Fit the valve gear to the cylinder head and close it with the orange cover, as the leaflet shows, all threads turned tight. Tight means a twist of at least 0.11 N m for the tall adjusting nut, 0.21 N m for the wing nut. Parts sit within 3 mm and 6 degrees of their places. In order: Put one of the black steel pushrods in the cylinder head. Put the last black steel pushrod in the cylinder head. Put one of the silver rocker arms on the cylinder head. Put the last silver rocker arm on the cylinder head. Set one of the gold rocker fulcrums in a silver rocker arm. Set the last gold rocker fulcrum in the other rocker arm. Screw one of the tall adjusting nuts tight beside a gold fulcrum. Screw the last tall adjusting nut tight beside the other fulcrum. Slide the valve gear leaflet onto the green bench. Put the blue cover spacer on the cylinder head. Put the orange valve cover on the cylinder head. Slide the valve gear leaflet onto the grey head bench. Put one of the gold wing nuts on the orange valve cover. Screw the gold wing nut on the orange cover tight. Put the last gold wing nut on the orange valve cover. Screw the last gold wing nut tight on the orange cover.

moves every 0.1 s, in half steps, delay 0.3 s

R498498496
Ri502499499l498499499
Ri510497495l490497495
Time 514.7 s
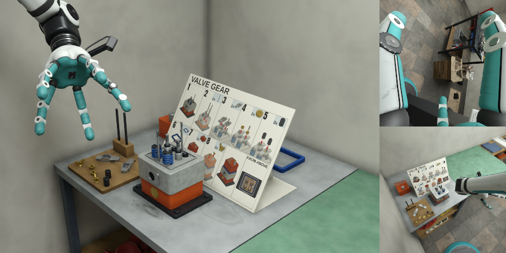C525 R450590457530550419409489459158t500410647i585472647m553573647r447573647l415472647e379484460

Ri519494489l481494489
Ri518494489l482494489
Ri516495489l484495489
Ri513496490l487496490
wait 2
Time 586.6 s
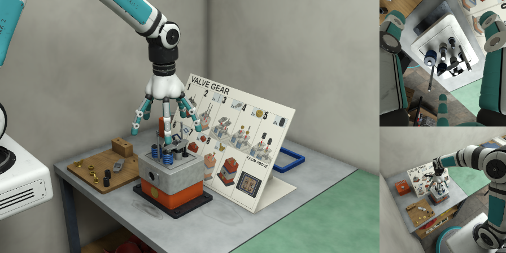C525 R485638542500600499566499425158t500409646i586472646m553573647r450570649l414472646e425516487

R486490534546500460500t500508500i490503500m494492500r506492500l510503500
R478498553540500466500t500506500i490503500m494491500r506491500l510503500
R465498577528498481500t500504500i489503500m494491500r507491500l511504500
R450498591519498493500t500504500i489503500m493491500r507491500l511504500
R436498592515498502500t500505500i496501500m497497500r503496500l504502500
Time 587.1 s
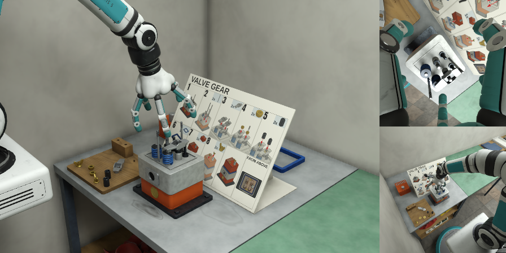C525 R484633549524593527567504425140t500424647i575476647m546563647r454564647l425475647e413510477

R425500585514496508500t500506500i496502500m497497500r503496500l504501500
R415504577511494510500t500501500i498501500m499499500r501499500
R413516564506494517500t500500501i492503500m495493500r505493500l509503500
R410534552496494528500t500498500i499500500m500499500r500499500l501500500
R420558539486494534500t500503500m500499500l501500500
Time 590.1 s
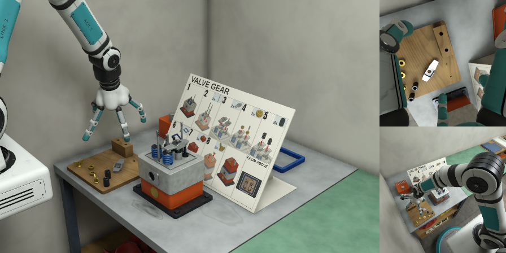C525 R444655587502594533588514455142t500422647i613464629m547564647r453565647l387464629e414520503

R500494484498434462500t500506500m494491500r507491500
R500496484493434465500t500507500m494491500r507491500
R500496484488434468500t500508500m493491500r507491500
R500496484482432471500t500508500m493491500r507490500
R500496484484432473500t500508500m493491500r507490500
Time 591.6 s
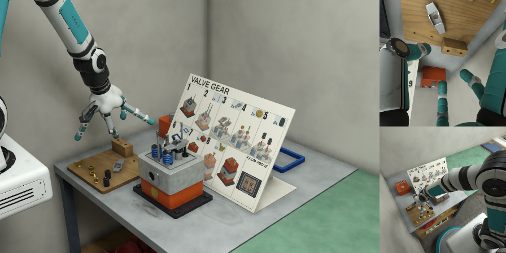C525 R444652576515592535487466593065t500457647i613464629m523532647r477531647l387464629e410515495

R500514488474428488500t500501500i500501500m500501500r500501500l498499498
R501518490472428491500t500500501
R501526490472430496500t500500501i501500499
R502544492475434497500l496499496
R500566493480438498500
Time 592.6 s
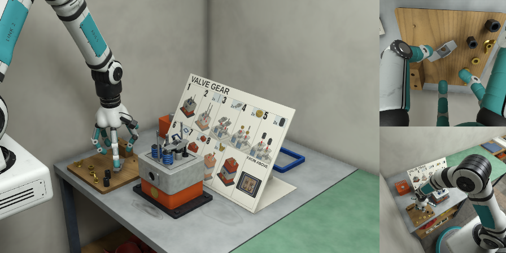C525 R444670571501600509401499514060t500462647i612464629m522531647r478531647l389464631e418525509

hold
R501520502t500503500m499498500r501498500l498499498
R501542502t500506500m497496500r503496500
R502548503
R501542502t500506500m497496500r503496500
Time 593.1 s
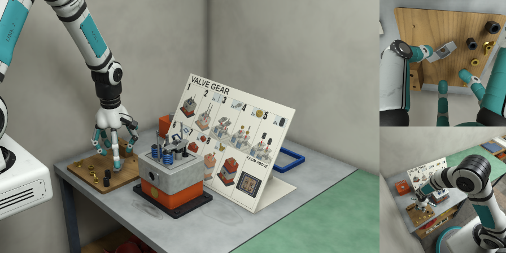C525 R444670571501600509401500514060t500462647i612464629m522531647r478531647l390464631e418526509

R500534500t500506500m497496500r503496500
R499526498t500506500m497496500r503496500
R500516500t500506500m497496500r503496500
R500508500t500506500m497495500r503496500
Rt500506500m497495500r503496500
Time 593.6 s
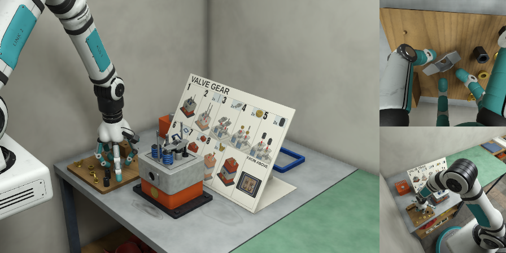C525 R444682572501600509401500514045t500471647i613464629m518525647r482525647l389464631e421533516

R500498496t500506500m497495500r503496500
Rt500506500m497495500r503495500
Rt500506500m497495500r503495500
Rt500501499m500499499
Rt500505497i500500501m498497498r502497498
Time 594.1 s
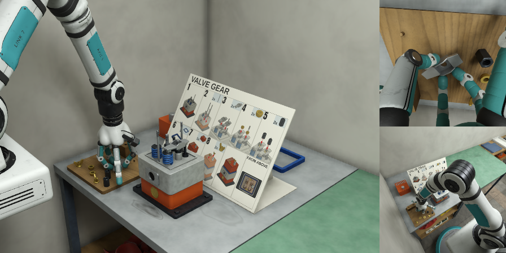C525 R444684572501600509401500514030t500479647i613464629m514519647r486520647l389464631e421535518

Rt500510495i497501503m495493496r504494496l501500500
Rt500514492i494502505m493490494r505492494l504501503
Rt500514493i494502505r505491495l506502505
Ri494502505m495490495l506502504
Ri494502505l504502503
Ri494502505
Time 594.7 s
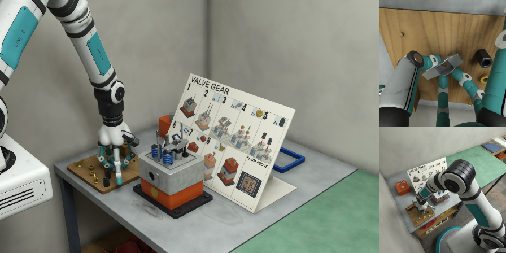C525 R444684572501600509401500514025t500481647i610464631m512518647r488518646l392465634e421535518

Ri494502504m497490495r504490495l502502501
R498496497i494502504m497489495
R498476497i493502504
R499448498499500498500i493502504
R499412498502508499500i493502504r503490496
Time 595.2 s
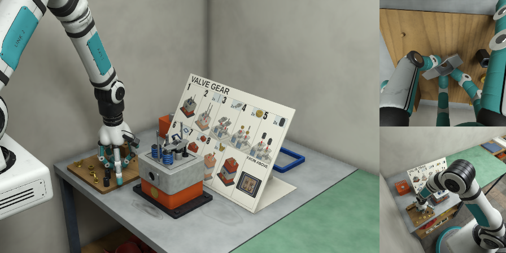C525 R445684572501600509401500514024t500482647i602467638m511518646r489518646l401466640e422535518

R501384497504516500500
R503372493509526499500i495501502
R507372491515536498500
R512376488527548498500
R516384484536556497500
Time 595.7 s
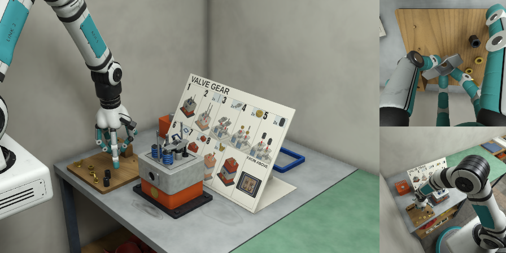C525 R444670572502599510402500519024t500481647i593470643m512517646r489518646l405469643e417524508

R518404480543562498500m498489495r502490495l496498497
R520426479546566503500
R525444476543568509500
R529456475535568516500
R534468475529570525500
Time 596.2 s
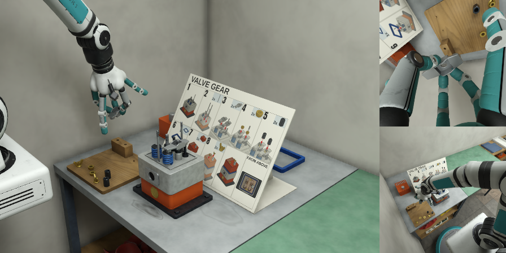C525 R448634569515593534422490562024t500481647i589471645m512517646r489518646l405469643e405509480

R537478473525572529500
R538486470524572532500
R538490470525572534500m498490496r501490496
R538494470524572532500
R538496470524572532500
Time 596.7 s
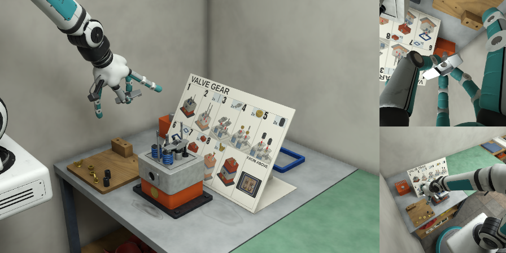C525 R457623563529583548481456588024t500481647i589471645m512517646r489517646l405469643e399506467

R538498470525572534500
R541500471525572534500
R539502472522572533500
R539502472522572533500
R536504471522572536500t500514492m499489496r500489496
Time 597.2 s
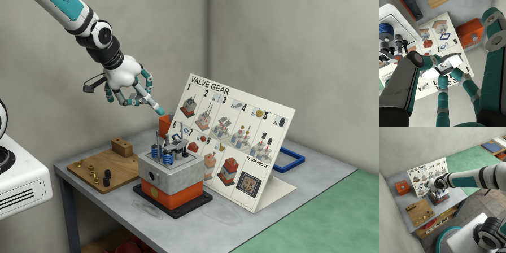C525 R467622556534582545553443563024t500481647i589471645m512517646r489517646l405469643e399506465

R535504472517570536500
R533502478503568540500
R529504482489564548500
R527506486481562549500
R525508487475562548500
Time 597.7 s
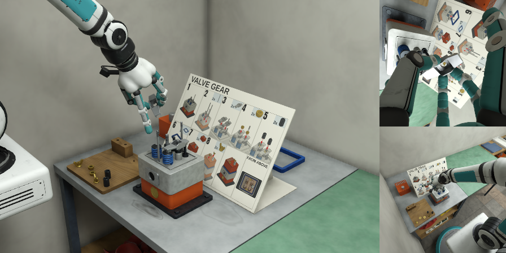C525 R478624549535586538593462500024t500481647i589471645m512517646r488517646l405469643e402506467

R522512487473564544500
R519522489472564538500
R511550491478550525500
R504574495488534512500
R500552496495518503500m500489496r500490496
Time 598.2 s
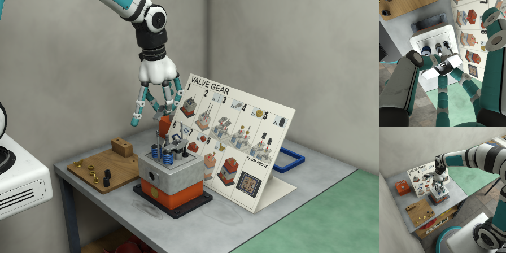C525 R484626544507600507584498446024t500481647i589471645m512517646r488517646l405469643e417511480

R498516497
hold
hold
R501502497503500501500
R501506497
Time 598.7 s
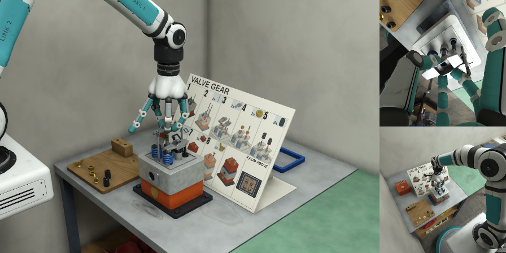C525 R485639543494600495566500425024t500481647i589471645m512517646r488517646l405469643e427518489

R501506497
R501506497
R499506498
R499508498
R501512497t500515492m501489496
